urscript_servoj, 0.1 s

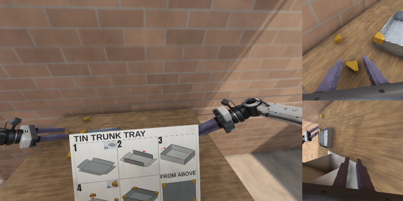R joints 96 39 -122 63 -15 69 -12, 541 -148 114, -12 78 -62, 10 -61 -79, 20. L joints 42 81 -72 53 -12 55 -101, 494 594 33, 69 -43 -58, -53 -85 0, 59. Torso joints 380. Base. Camera 158 14 530, 83 13 -54, 16 -99 0
servoj([1.6819, 0.6787, -2.1322, 1.1003, -0.2676, 1.1966, -0.2170]) # right
rq_move(215) # right
servoj([0.7294, 1.4088, -1.2576, 0.9163, -0.2061, 0.9557, -1.7691]) # left
rq_move(137) # left
set_torso([0.380])
set_base([0.000, 0.000, 0.0000])

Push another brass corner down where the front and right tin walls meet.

servoj([1.6804, 0.6797, -2.1323, 1.1018, -0.2678, 1.1949, -0.2188]) # right
servoj([0.7703, 1.3950, -1.3264, 0.8959, -0.1684, 0.9493, -1.7922]) # left
rq_move(217) # left
set_torso([0.382])
set_base([0.000, 0.000, -0.0001])
